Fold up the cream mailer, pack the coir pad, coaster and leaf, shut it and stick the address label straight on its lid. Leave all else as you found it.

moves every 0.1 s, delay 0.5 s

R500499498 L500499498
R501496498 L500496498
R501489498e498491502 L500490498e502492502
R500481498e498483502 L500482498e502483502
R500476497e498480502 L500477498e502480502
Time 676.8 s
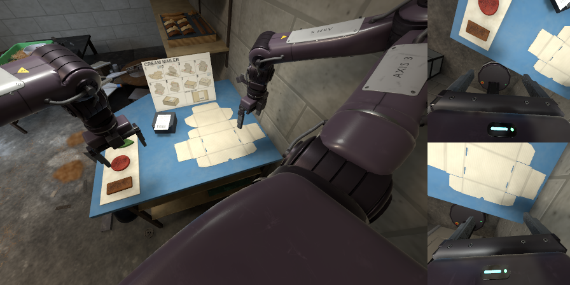C553 R537621370500600500575500566110e585520321 L428609320500600500575500566110e407525250 E458553

R501477497e498481502 L500478498e502481503
R501482498e498482503 L500482498e502482503
R500490498e498489504 L500491498e502489503
R500497498
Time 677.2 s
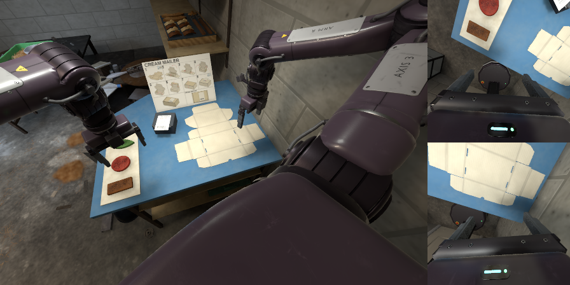C553 R538620370500600500575500566110e585521320 L428608320500600500575500566110e408526249 E458553

hold
hold
hold
hold
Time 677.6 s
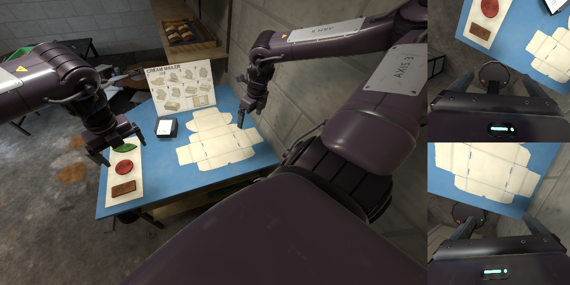C553 R537620370500600500575500566110e585521321 L428608320500600500575500566110e407526250 E458553

B503503494
B511510480
B521519463
B529526449
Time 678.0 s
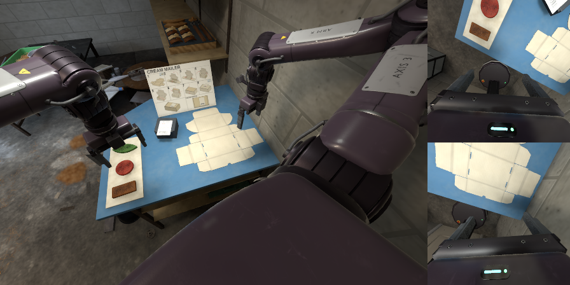C553 R537621370500600500575500566110e585521321 L428609320500600500575500566110e407525249 E458553

B535531440
R498499499 B537533436
B536531437
B531527444
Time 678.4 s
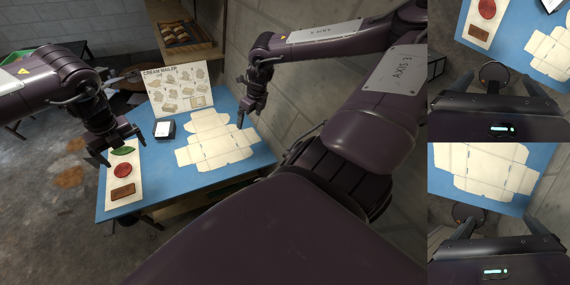C553 R536621370500600500575500566110e583521322 L427609320500600500575500566110e405526250 E458553

B524521456
B515514472
hold
hold
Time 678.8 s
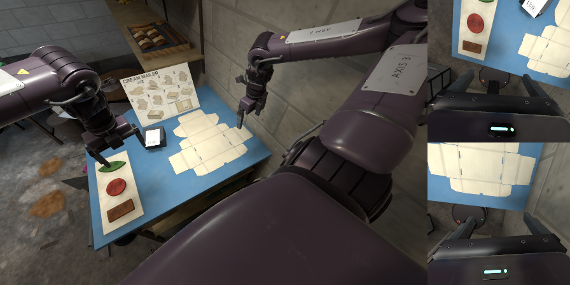C553 R538621370501600500575500566110e586521322 L428609320500600500575500566110e409526250 E458553

hold
hold
hold
hold
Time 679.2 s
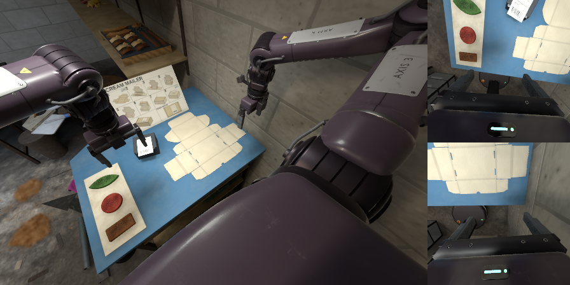C553 R538621370500600499575500566110e587521320 L429609320500600499575500566110e409525249 E458553

hold
hold
hold
hold
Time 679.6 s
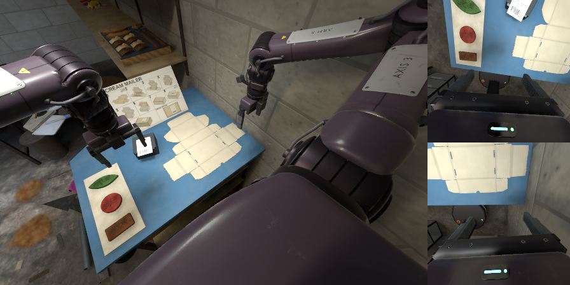C553 R537621370500600500575500566110e585521321 L428609320500600500575500566110e407525250 E458553

R501500498
R502502499500502501500
R504505500499504502500
R507509501498505504500e507515501
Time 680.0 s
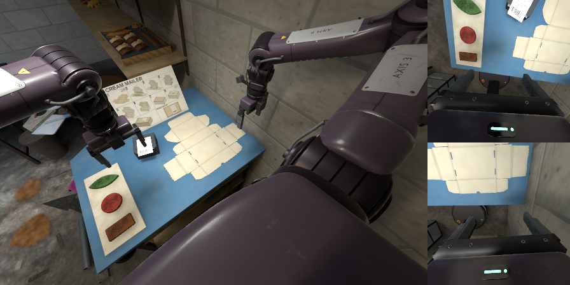C553 R538621370500600500575500566110e585521321 L428609320500600500575500566110e408525249 E458553

R508513502498506505500e510521501
R508517501498506505500e510525501
R506522499497507506500e510529501
R503527497496507507500e508533502
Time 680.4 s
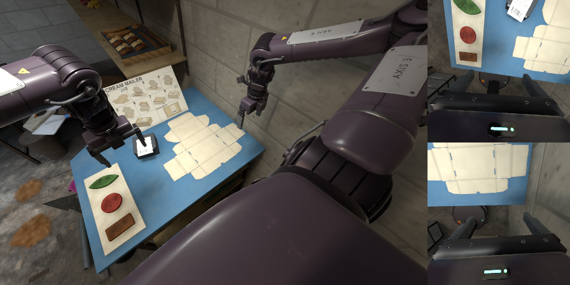C553 R538622371499600499577502564110e586522321 L428609320500600500575500566110e408525250 E458553

R498531496495506507500e504537505
R492536493494505507500e500542507
R485539491494504507500e497543508
R477541489493502507500e491546511
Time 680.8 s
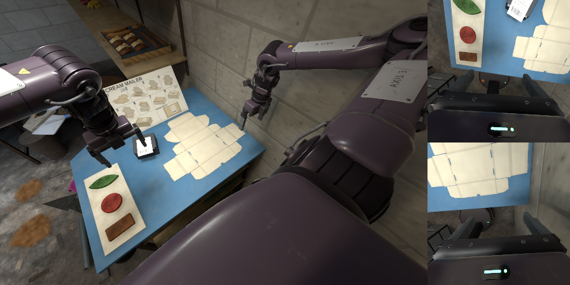C553 R541629372491600496581509558110e589528321 L428609320500600500575500566110e407525250 E458553

R471541487493500506500e484545513
R462537488495497505500e477540515
R459536486495495503500e471536516
R455531488496493502500e464531518
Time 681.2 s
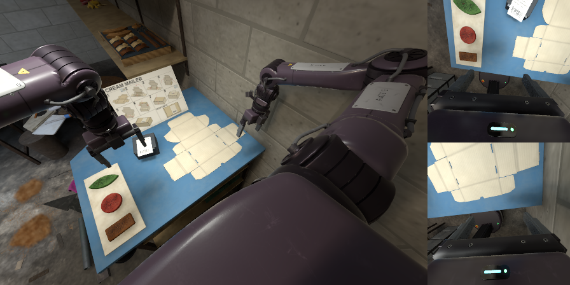C553 R539644371480597488584523549110e592543322 L428609320500600500575500566110e407525250 E458553

R453525491498491501500e460525518
R455520495500490500500e456517519
R457514499502488498500e453511518
R459507504505488497500e453505517
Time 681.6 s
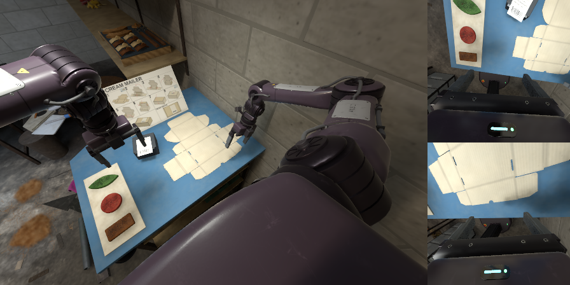C553 R523664365472593477580536548110e583564328 L428609320500600500575500566110e407525249 E458553

R462502508506488496500e453499514
R467497512508488496500e455494513
R471492516509488496500e458491510
R475489519509490496500e461489507
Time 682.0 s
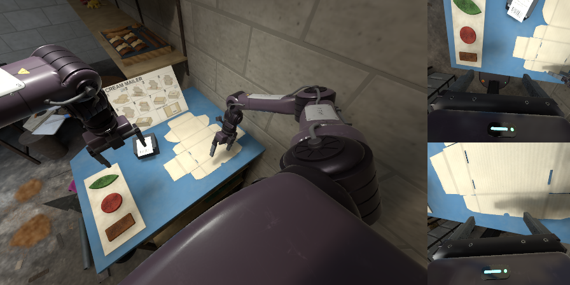C553 R503674363476593471572537559110e565572336 L428609320500600500575500566110e408525249 E458553

R478486520509491496500e464488505
R482485520509493496500e467488504
R486486517508494496500e473489501
R489487513507495497500e478491501
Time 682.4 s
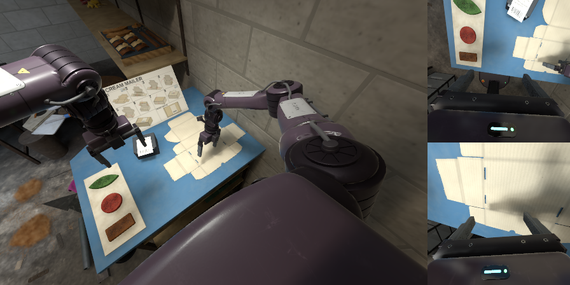C553 R489674368485596477563527573110e551571341 L428609320500600500575500566110e408525249 E458553

R492490509505497498500
R496493505
hold
hold
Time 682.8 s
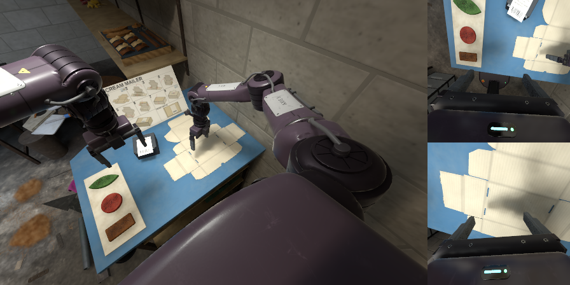C553 R480668378494599489553512584110e535564344 L428609320500600500575500566110e408525249 E458553

hold
hold
hold
hold
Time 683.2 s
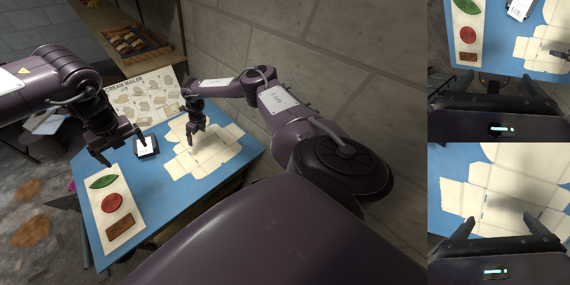C553 R478665382496600494551507586110e532562344 L428609320500600500575500566110e408525249 E458553

R500498497
R500498496
hold
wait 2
B501500494
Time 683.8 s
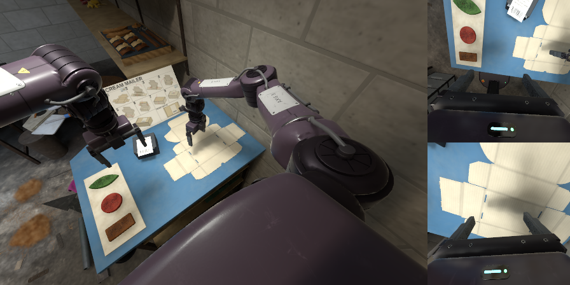C553 R477665381496600493551508586110e532562344 L428609320500600500575500566110e408525249 E458553

B503499481
B506498464
B509498450
B511498440
B512497435
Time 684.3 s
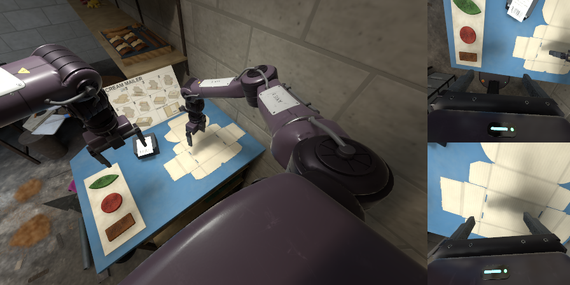C553 R477665381496600493551508586110e533562344 L428609320500600500575500566110e408525250 E458553

B512497435
L500499497 B510497440
R500497496501500500500 B508498449
R501497496 B506498463
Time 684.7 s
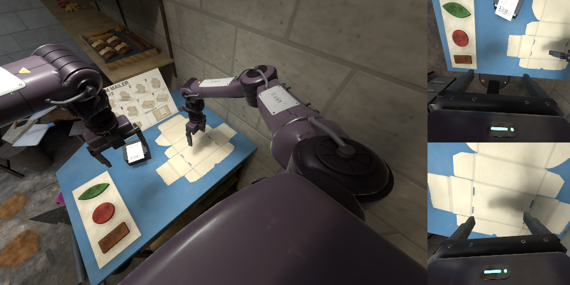C553 R478665382496600494551507586110e535562344 L428609320500600500575500566110e409525253 E458553

B504499480
hold
hold
hold
